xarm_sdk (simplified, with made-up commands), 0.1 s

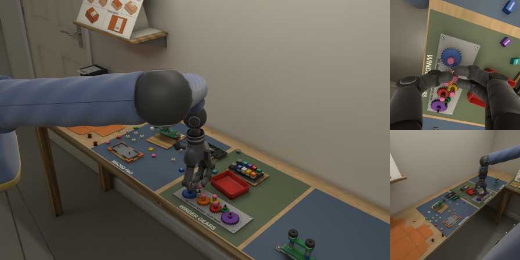R 711 -302 851, 4 -5 -100, 84 54 0, 3, tips 0 -15 158, 15 7 159, -15 14 160. Base. Camera 223 -1321 1699, 37 79 -49, 91 -42 1
arm.set_servo_cartesian([711.5, -301.6, 850.5, 180.0, 3.8, 122.9])
arm.set_gripper_position(19)
arm.move_thumb(0.0, -15.5, 158.3)
arm.move_index(15.2, 7.0, 159.4)
arm.move_middle(-15.2, 14.1, 160.1)
base.move(0.0, 0.0, 0.0)

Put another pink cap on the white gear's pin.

arm.set_servo_cartesian([711.2, -302.4, 846.4, 180.1, 3.7, 122.3])
arm.set_gripper_position(4)
arm.move_thumb(0.0, -13.8, 157.4)
arm.move_index(15.2, 6.9, 159.5)
arm.move_middle(-15.2, 12.0, 159.4)
